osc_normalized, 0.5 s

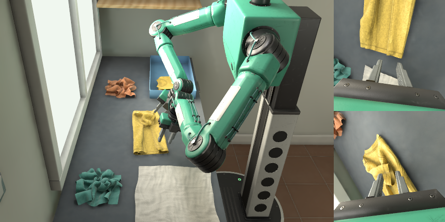R 424 -85 848, 49 -23 -84, -79 28 -54, 30. L 403 144 862, 31 1 -95, -95 -10 -31, 35. Base. Camera 460 1300 1782, -4 -83 -55, -100 3 3

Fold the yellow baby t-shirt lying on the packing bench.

[0.096, 0.159, 0.089, 0.076, 0.268, 0.087, 0.34, -0.034, -0.024, -0.038, 0.017, 0.029, -0.002, 0.36, 0.000, 0.000, 0.000]
